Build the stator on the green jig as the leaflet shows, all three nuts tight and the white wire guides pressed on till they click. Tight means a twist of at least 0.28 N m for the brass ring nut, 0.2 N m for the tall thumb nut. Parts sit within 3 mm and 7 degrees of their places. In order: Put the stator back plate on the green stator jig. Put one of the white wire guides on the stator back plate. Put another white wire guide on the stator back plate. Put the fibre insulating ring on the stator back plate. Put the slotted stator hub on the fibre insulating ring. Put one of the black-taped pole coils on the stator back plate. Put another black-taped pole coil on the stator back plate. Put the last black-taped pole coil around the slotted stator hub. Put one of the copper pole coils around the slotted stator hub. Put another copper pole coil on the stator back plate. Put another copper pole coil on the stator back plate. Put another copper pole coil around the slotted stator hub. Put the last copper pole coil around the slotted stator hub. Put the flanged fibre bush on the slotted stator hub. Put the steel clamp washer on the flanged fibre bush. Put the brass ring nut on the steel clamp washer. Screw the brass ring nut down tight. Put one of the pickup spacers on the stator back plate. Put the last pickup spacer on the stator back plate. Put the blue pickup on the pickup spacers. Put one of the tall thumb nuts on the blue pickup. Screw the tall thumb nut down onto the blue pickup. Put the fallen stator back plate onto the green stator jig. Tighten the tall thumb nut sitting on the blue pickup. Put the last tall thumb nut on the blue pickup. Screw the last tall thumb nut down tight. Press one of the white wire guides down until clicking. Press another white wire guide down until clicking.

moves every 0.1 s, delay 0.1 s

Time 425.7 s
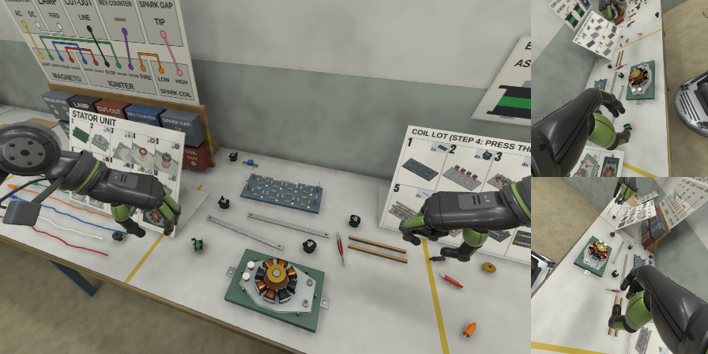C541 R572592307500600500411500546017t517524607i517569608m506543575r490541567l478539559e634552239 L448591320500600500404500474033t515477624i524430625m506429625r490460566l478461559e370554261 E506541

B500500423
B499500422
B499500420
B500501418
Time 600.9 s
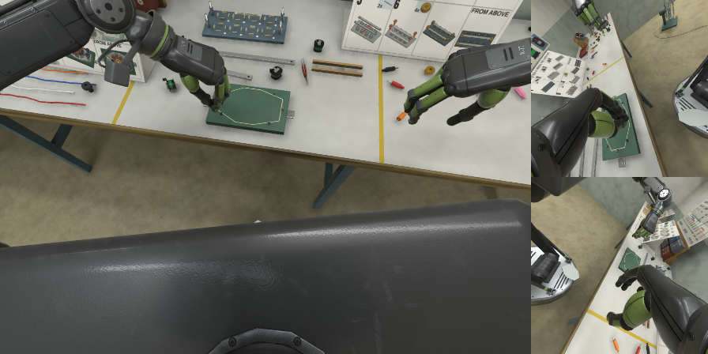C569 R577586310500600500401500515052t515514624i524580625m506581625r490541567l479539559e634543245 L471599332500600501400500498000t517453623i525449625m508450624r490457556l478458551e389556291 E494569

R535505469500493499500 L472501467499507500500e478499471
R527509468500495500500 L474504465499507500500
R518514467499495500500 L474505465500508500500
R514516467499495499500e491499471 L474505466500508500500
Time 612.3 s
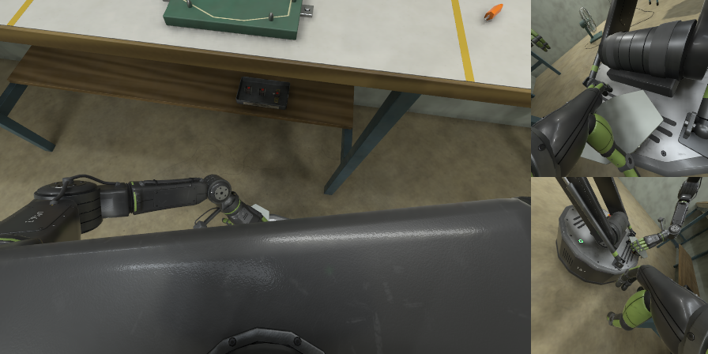C569 R599660267500600500400500491052t515514624i524580625m506581625r490541567l479539559e633547239 L485692278492599486413500548096t515536606i521371607m504370608r487370605l470378587e412604278 E494569

Ll499497496
Lt500495505i500507507m500507507r500507506l501505506
Lt500488510i500512510m500512510r500512510
Li500512509m500512509r500512509l501506505
Lt500491506i500506504m500506504r500505504l500503503
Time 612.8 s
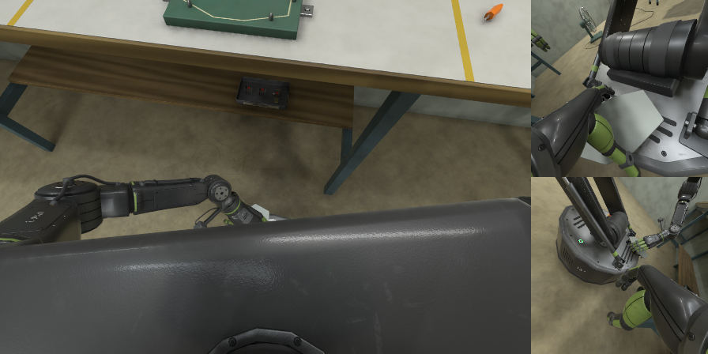C569 R599660267500600500400500491052t515514624i524580625m506581625r490541567l479539559e633547239 L485692278492599486413500549096t515529613i521379615m504379616r487378612l472384594e412604278 E494569

Lt500497502i500501500m500500499r500503502
Lt500502498i500501500m500500499r500504503l500502501
Lt500501499i500503502m500501501r500501501l500499499
Lt500499500i500504502m500502502
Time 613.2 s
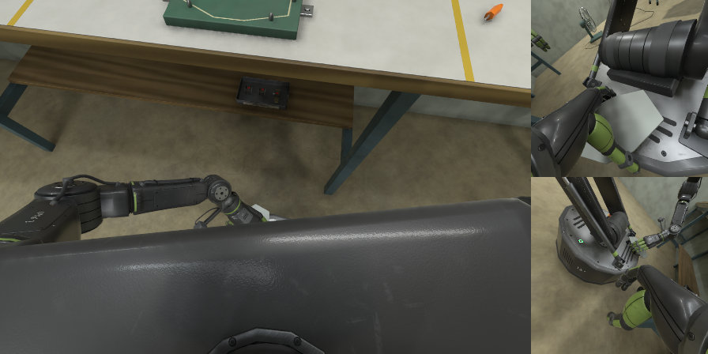C569 R599660267500600500400500491052t515514624i524580625m506581625r490541567l479539559e633547239 L485692278492599486413500548096t515525616i521383617m504382617r487384617l472388597e412604278 E494569

Lt500501500i500500501
Lt500496502m500500501
Lt500489505i500504502m500503501r500505503l500505504
Lt500478507i500511504m500506502r500506503
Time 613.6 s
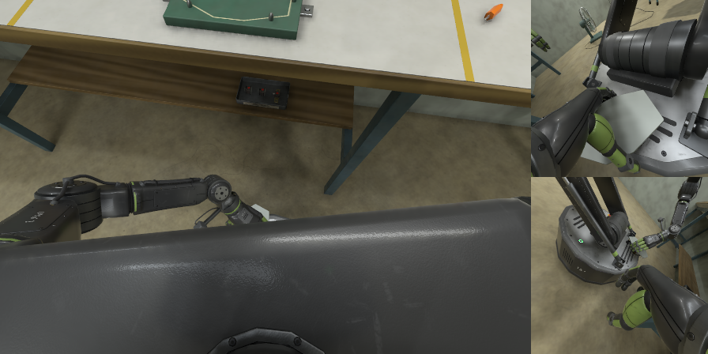C569 R599660267500600500400500491052t515514624i524580625m506581625r490541567l479539559e633547239 L485692278492599486413500549096t515522617i521384618m504383619r487383616l472386595e412604278 E494569

Lt500500501i500502501m500505503r500506503l500504503
Lt500506498i500498499r500501500l500504503
Li500498499m500502502l500499500
Lm500504502
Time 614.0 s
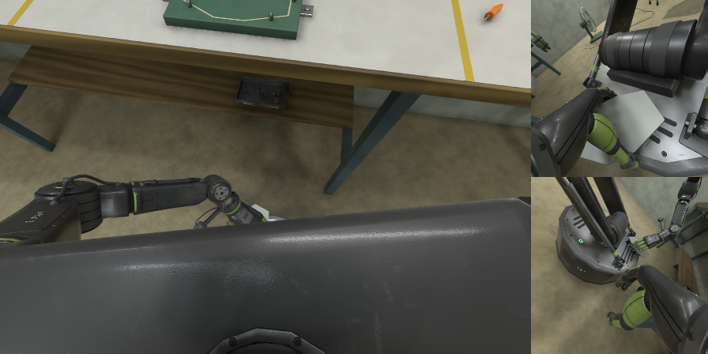C569 R599660267500600500400500491052t515514624i524580625m506581625r490541567l479539559e633547239 L486692278493599486413500549096t516521619i521386619m504389622r487388618l471391599e412604278 E494569

Li500499500m500504503r500499500
Lm500504502
Lm500505501
Lt500490504i500505502m500502500r500502501l500505503
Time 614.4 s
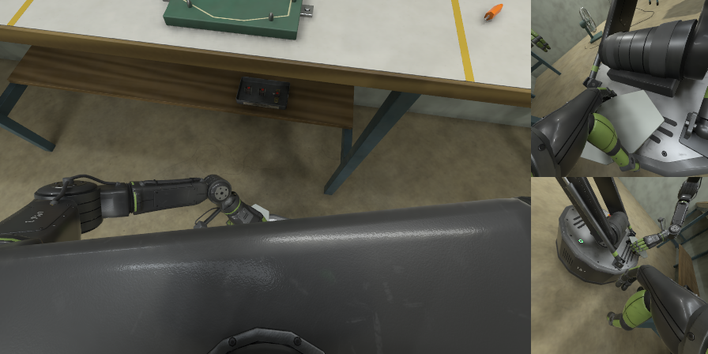C569 R599660267500600500400500491052t515514624i524580625m506581625r490541567l479539559e633547239 L486692278493599486413500549096t515522618i521384619m504393625r487387618l472391599e412604278 E494569

Lt500478506i499511504m500505501r500503501
Lt500467506i499516505m500508501r500505502l500505503
Lt499469505m500509501l501504503
Lt498469505i500515505m500511502r500504501
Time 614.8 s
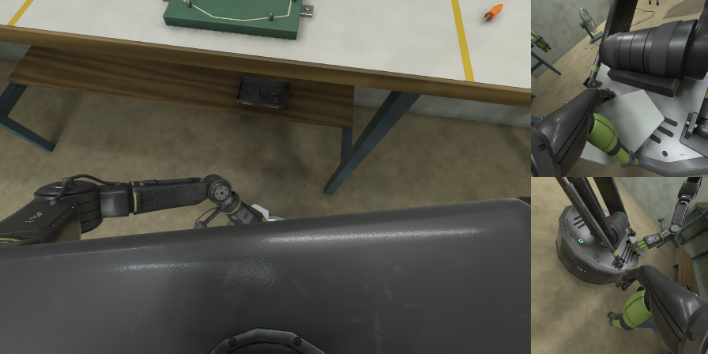C569 R599660267500600500400500491052t515514624i524580625m506581625r490541567l479539559e633547239 L486692279493599486413500549096t517515620i521389620m504395625r487389619l471393600e412604278 E494569

L499501500
hold
Lt497469504i500516504r500502501
hold
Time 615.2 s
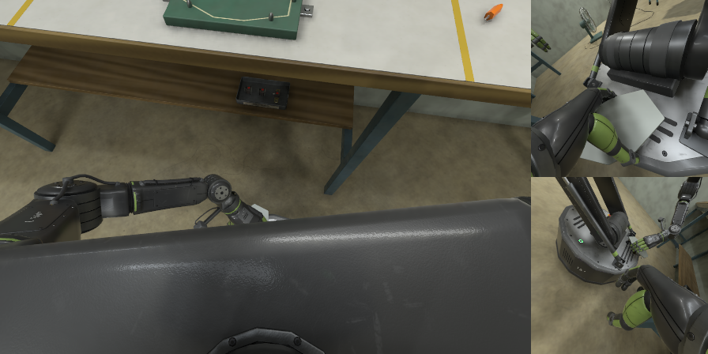C569 R599660267500600500400500491052t515514624i524580625m506581625r490541567l479539559e633547239 L486692279493599486413500549096t517515621i521388620m504395625r487390619l471393600e412604278 E494569

hold
L500500499t495470504m501512501r501504501l502505503
L500499499
L500498499t493470503i500517505
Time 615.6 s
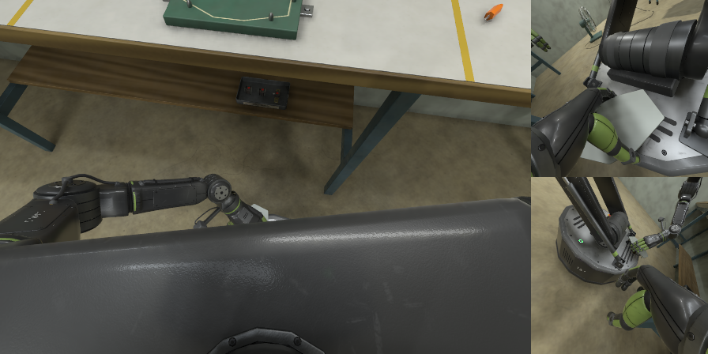C569 R599660267500600500400500491052t515514624i524580625m506581625r490541567l479539559e633547239 L485692279492599487413500549096t518515621i521388620m504394625r488390619l471392600e412604278 E494569

L500497499r500502501l502505503
L500496500
L501495500
Lt494471503r500504501
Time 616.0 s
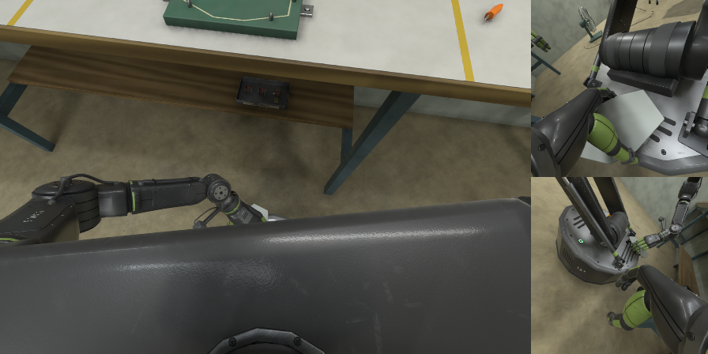C569 R599660267500600500400500491052t515514624i524580625m506581625r490541567l479539559e633547239 L485691279492599487413499549096t516515622i521388620m504394625r488389619l471392600e411604278 E494569

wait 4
L501500500
L501502499
L501503499
L501505499
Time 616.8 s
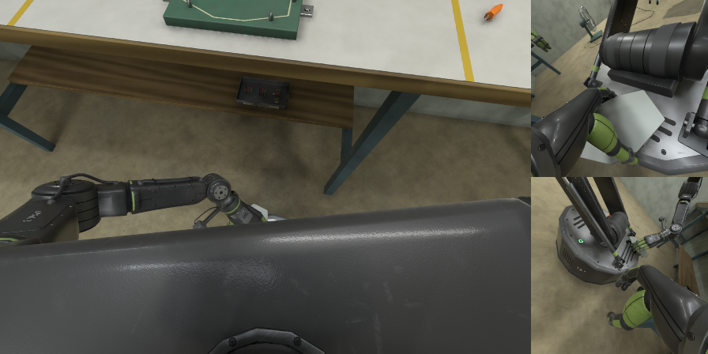C569 R599660267500600500400500491052t515514624i524580625m506581625r490541567l479539559e633547239 L485691279492599487412499548096t515516622i521389620m504395625r488391619l471393601e411603278 E494569

L501505499
L501505499
hold
L500505499t499467503i499515504m500509501r500501501l500504502
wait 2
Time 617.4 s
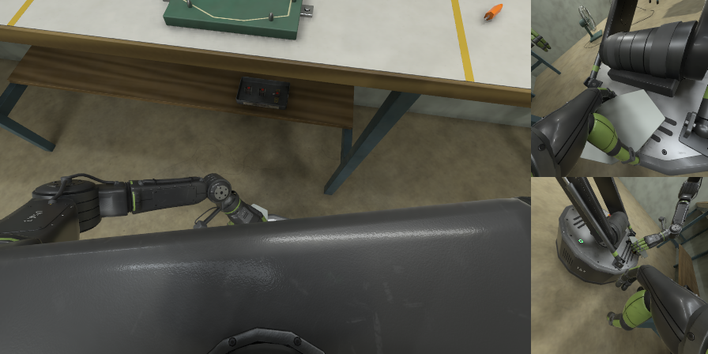C569 R599660267500600500400500491052t515514624i524580625m506581625r490541567l479539559e633547239 L485691279492599487412499548096t518516622i521389620m504395625r488390619l472393601e411604278 E494569

L500504498t494468503i500516505r500503501l501503502
L500503498t495476504i500512504m500508501l501502501
Lt498492502i500504502m500503501r500501500l500501500
L500503498t500501500i500499499m500499500r500498499l500499499
Lt500502500i500497498m500497499r500496498l500497498
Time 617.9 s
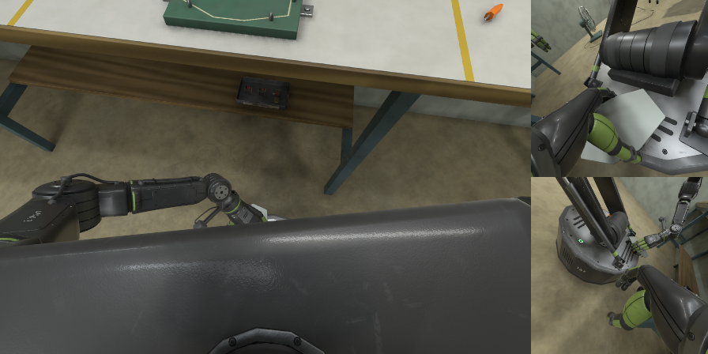C569 R599660267500600500400500491052t515514624i524580625m506581625r490541567l479539559e633547239 L486691279492599487413499549096t521516622i521388620m504394625r488391620l471394601e411604279 E494569

L499502499t500502499i500495496m500494497r500494497
Lt498510494i500486489m500487492r500488492l499487489
Lt497518486i500486490m500484489r500485489l499484484
Lt495512490m500489492r500492494l499489489
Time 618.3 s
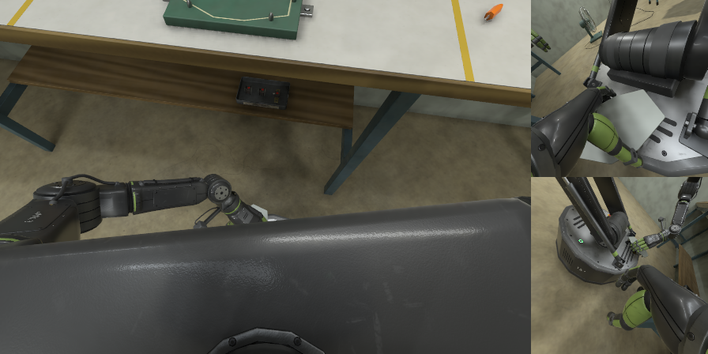C569 R599660267500600500400500491052t515514624i524580625m506581625r490541567l479539559e633547239 L485692278492599486413500549096t520522619i521380614m504387621r488383615l471389597e412604278 E494569

Lt494503497i500498499r500498499l500497497
Lt497498501i500504503
Li500505504m500499500
hold
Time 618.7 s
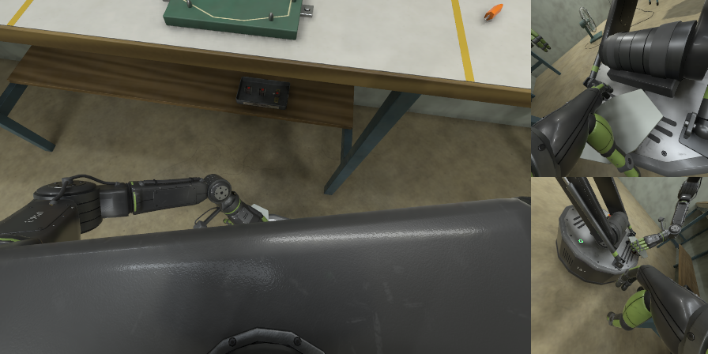C569 R599660267500600500400500491052t515514624i524580625m506581625r490541567l479539559e633547239 L485692278492599486413500549096t514532611i521373609m504376614r488375610l471379589e412604278 E494569

hold
hold
hold
R500502500e500504499 Le499500504
R500505500e500507499 Le497502505
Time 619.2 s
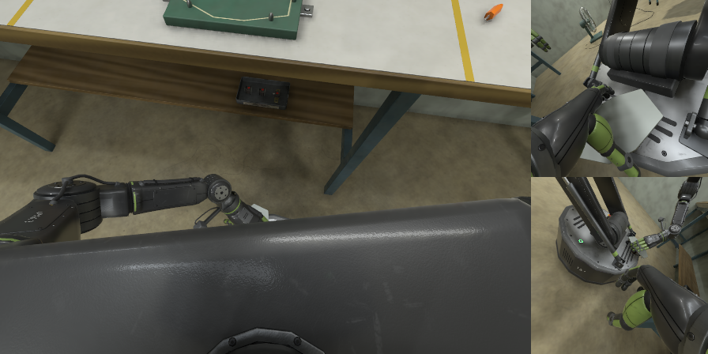C569 R599660267500600500400500491052t515514624i524580625m506581625r490541567l479539559e633547239 L486692278492599486413500549096t515531612i521376612m504375614r488375610l471379588e412604278 E494569

R499508500e500510499 L499499500e496505503
R499511500e500512500 Le494507502
R500513501e500515500 Le494508503
R500515501e500517499 L500499501e493510504
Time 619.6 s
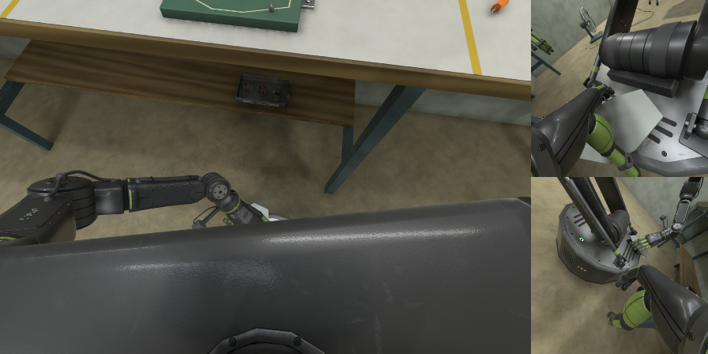C569 R599660267500600500400500491052t515514624i524580625m506581625r490541567l479539559e633547239 L486688278492599486413500549096t515531612i521376612m504375614r488375610l471379588e410602280 E494569

R499517500e500519500 Le493511504
R499519500e500520500 Le492511504
R500519500e500520500 Le493512504
R500519500e500521500 Le493513503
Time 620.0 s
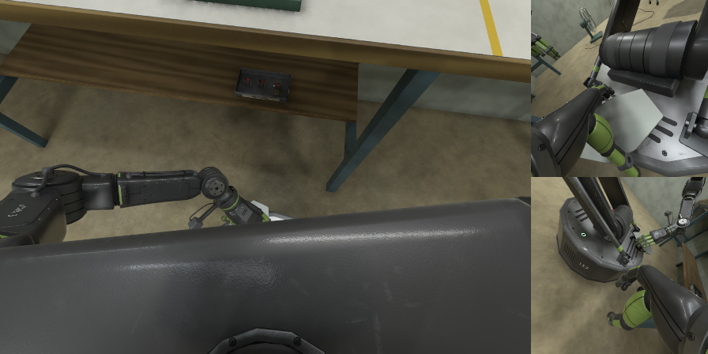C569 R599660267500600500400500491052t515514624i524580625m506581625r490541567l479539559e633547239 L486680279493599486413500548096t515531612i521376612m504375614r488375610l471379588e407598281 E494569

R499519500e500521499 L499499501e493512503
R499518501e500520499 Le494512504
R500517500e500519500 Le495511504
R500516500e500517500 Le496510503
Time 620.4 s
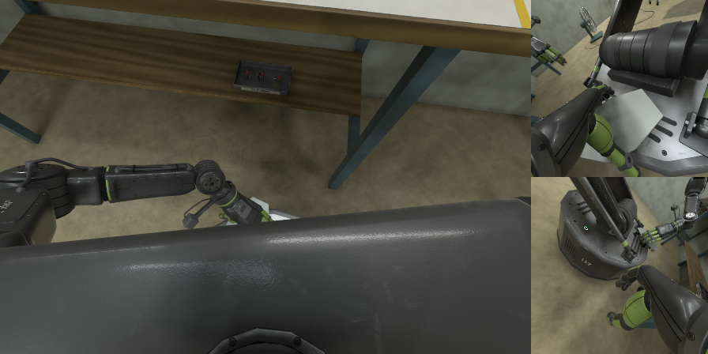C569 R599660267500600500400500491052t515514624i524580625m506581625r490541567l479539559e633547239 L486670278493599486413500549096t515531612i521376612m504375614r488375610l471379588e403595283 E494569

R500514501e500515500 L500500500e497509502
R500511501e500512500 L500501500e498508502
R499508500e500509500 Le499506502
R499505500e500506500
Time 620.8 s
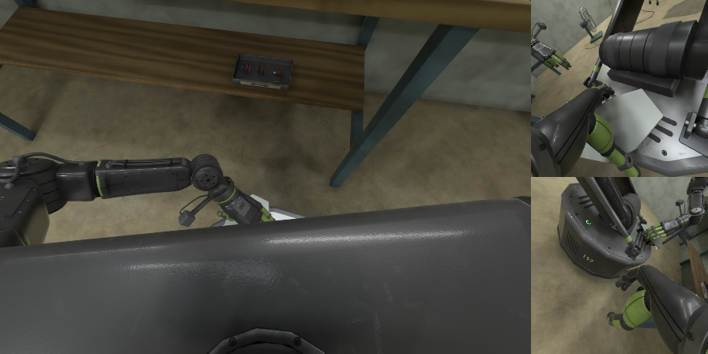C569 R599660267500600500400500491052t515514624i524580625m506581625r490541567l479539559e633547238 L486664278492599486413500549096t515531612i521376612m504375614r488375610l471379588e402592284 E494569

R500502500e500503500
hold
hold
L499498501
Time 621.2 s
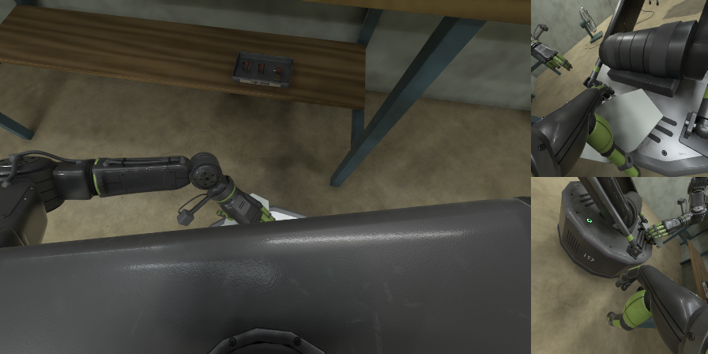C569 R599660267500600500400500491052t515514624i524580625m506581625r490541567l479539559e633547238 L486662278492599486413500549096t515531612i521376612m504375614r488375610l471379588e401591284 E494569

L499486501
L500473502
L505472511502497496500
L509476520504494492500
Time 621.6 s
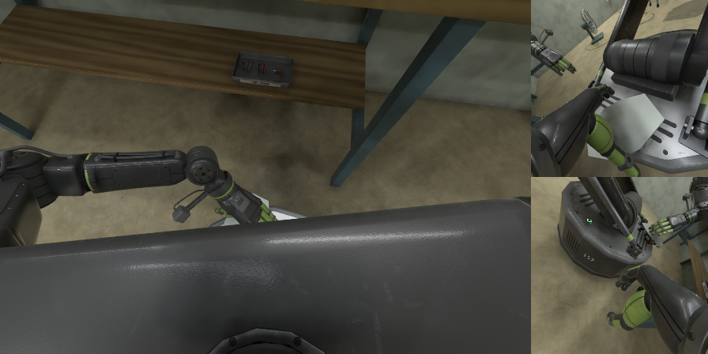C569 R599660267500600500400500491052t515514624i524580625m506581625r490541567l479539559e633547238 L486655279494599487412501548096t515531612i521376612m504375614r488375610l471379588e400589285 E494569

L511479524505492491500
L511479525505492491500
L511479525505492491500
L510480523504493491500
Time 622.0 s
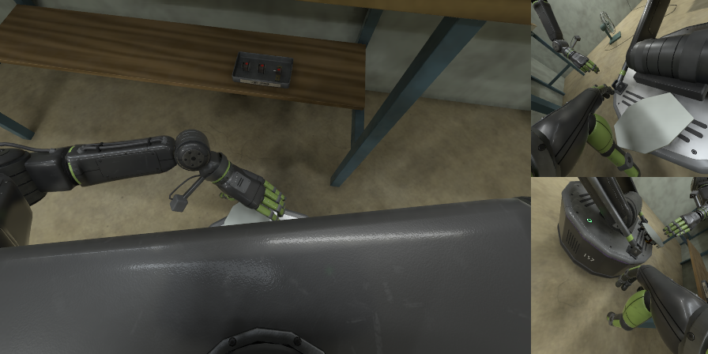C569 R599660267500600500400500491052t515514624i524580625m506581625r490541567l479539559e633547238 L492645290508600495408510538096t515531612i521376612m504375614r488375610l471379588e397586284 E494569

L506488514502496495500
L502496505501499498500
L500500501
hold
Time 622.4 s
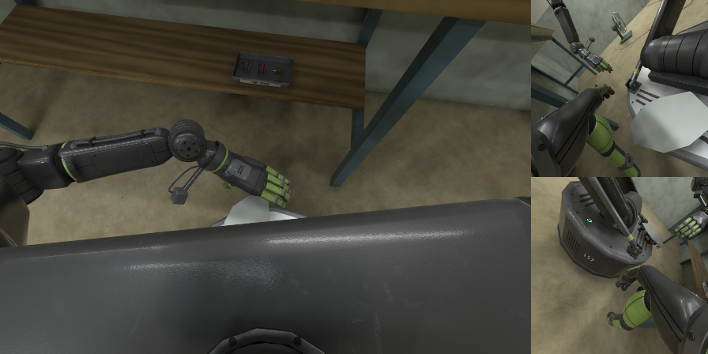C569 R599660267500600500400500491052t515514624i524580625m506581625r490541567l479539559e633547238 L494641295515599498407515534096t515531612i521376612m504375614r488375610l471379588e396585284 E494569

hold
L500500501500499500500
L500500503501498500500
L501501506502497500500
L502501510503494500500
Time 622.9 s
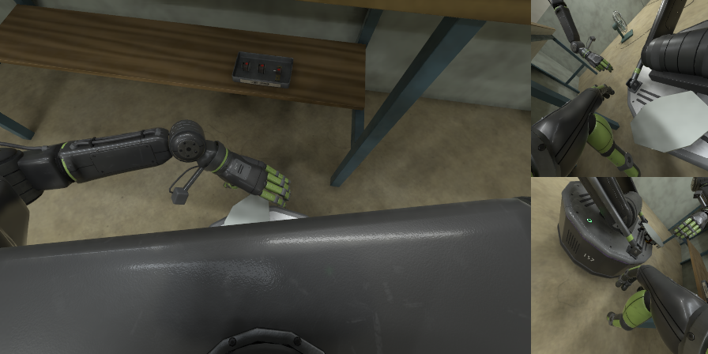C569 R599660267500600500400500491052t515514624i524580625m506581625r490541567l479539559e634547238 L494641296515599499407514533096t515531612i521376612m504375614r488375610l471379588e396585284 E494569

L503501514504492500500
L503500516505491499500e500498502
L504499519505490498500e500498502
L505497522506489497500e500499501
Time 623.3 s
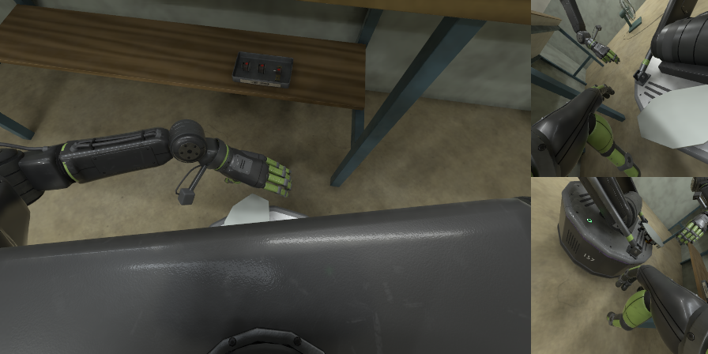C569 R599660267500600500400500491052t515514624i524580625m506581625r490541567l479539559e633547238 L496641302515599506403513523096t515531612i521376612m504375614r488375610l471379588e396585284 E494569

L506495524507487496500
L507493525508487494500e500501499
L508490525508487492500e500499501
L508486526508488491500e500499500
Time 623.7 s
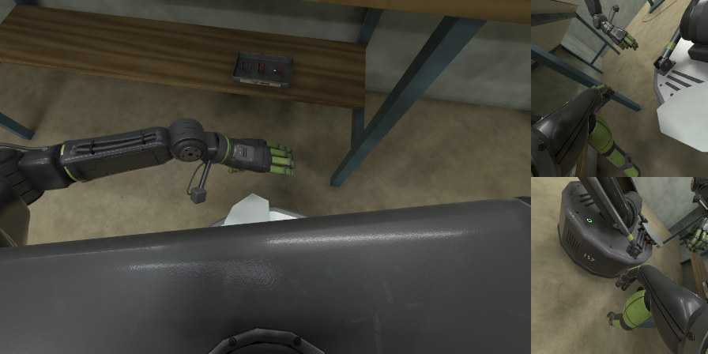C569 R599660267500600500400500491052t515514624i524580625m506581625r490541567l479539559e633547238 L499639313519596519402518506096t515531612i521376612m504375614r488375610l471379588e396585284 E494569

L510482524508489489500e500501499
L511479521508490486500e500501499
L512477518508493484500e500501499
L513474514508496484500e500501499
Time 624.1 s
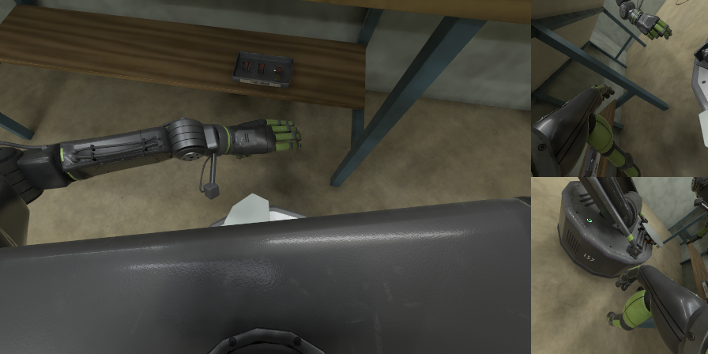C569 R599660267500600500400500491052t515514624i524580625m506581625r490541567l479539559e633547238 L504631323530589534407535492096t515531612i521376612m504375614r488375610l471379588e396585284 E494569

L514473507507498484500e500502499
L514472500506502483500e500502499
L513473494504506484500e500501499
L512476489503509486500e500501499
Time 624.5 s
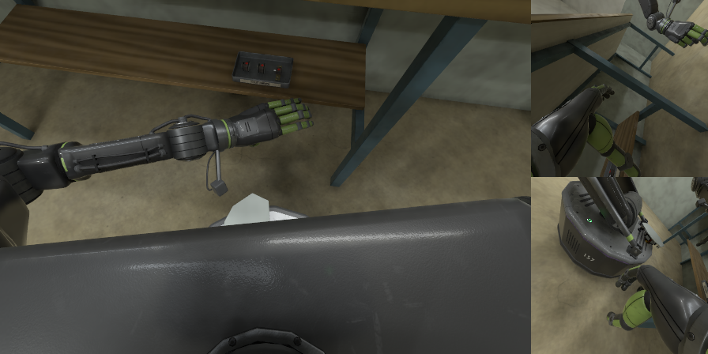C569 R599660267500600500400500491052t515514624i524580625m506581625r490541567l479539559e633547238 L511619327550575543418557495096t515531612i521376612m504375614r488375610l471379588e396585284 E494569

L511480483502511488500e501502499
L509485477501513491500e500501499
L506490474500515494500e500501499
L503497472499517498500e500500500
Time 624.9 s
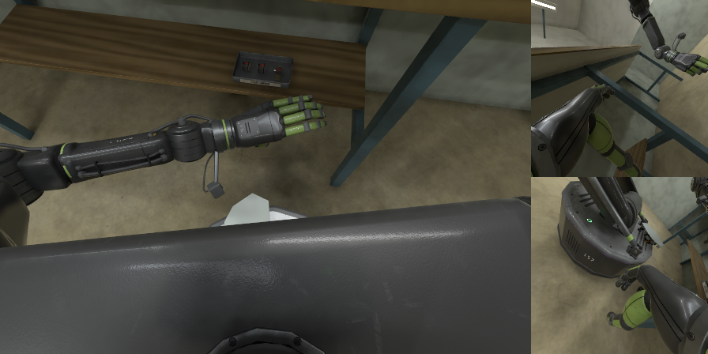C569 R599660267500600500400500491052t515514624i524580625m506581625r490541567l479539559e633547238 L516609319569563536430571510096t515531612i521376612m504375614r488375610l471379588e396586284 E494569

L501504471498517502500e501501500
L498510471497516506500e501501500
L494514473496515509500e500501500
L490518477496514511500e500500500
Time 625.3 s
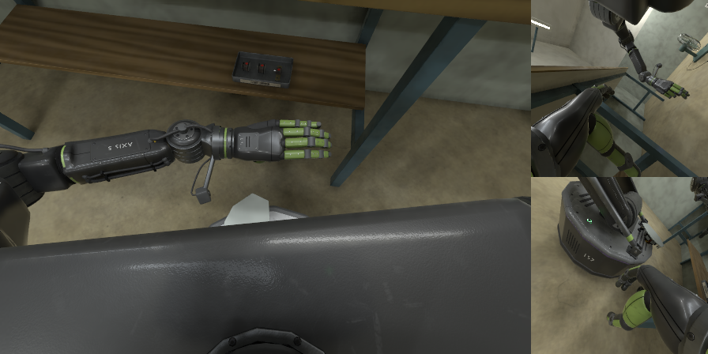C569 R599660267500600500400500491052t515514624i524580625m506581625r490541567l479539559e633547238 L517611305574565516433570525096t515531612i521376612m504375614r488375610l471379588e396586283 E494569

L488522481497512514500e500499501
L486524484497509516500e500499501
L484524488497507517500e500500501
L483523492498504517500e500500500
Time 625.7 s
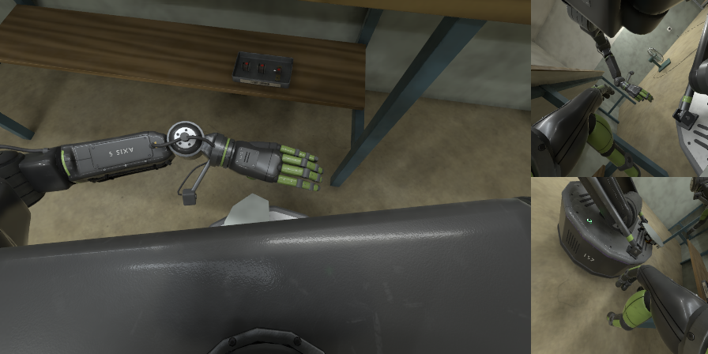C569 R599660267500600500400500491052t515514624i524580625m506581625r490541567l479539559e633547238 L512621295560580500425556535096t515531612i521376612m504375614r488375610l471379588e396586283 E494569

L483523496499502516500e500500500
L483521499499501516500e500499501
L483519501499500515500e500499501
L484515502500499513500e500500500
